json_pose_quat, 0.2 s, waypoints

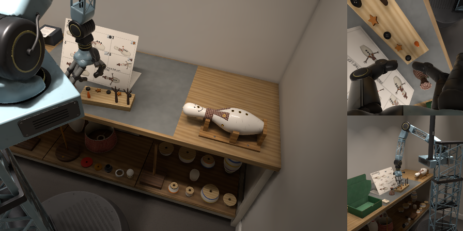R 401 417 114, 1 1 -100, -100 -2 -1, 33, tips 0 -30 158, 30 125 157, 0 27 160, -30 125 157. Base. Camera 23 -619 961, 48 51 -71, 79 -61 10
{"arm": {"position": [0.401, 0.417, 0.114], "rotation": [0.004, -0.713, 0.701, 0.000], "gripper": 0.033, "thumb": [0.000, -0.030, 0.158], "index": [0.030, 0.125, 0.157], "middle": [0.000, 0.027, 0.160], "ring": [-0.030, 0.125, 0.157]}, "base": [0.000, 0.000, 0.000]}

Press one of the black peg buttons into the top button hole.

{"arm": {"position": [0.435, 0.386, 0.101], "rotation": [0.004, -0.785, 0.620, 0.000], "gripper": 0.034, "thumb": [0.000, -0.030, 0.157], "index": [0.030, 0.125, 0.156], "ring": [-0.030, 0.125, 0.156]}}
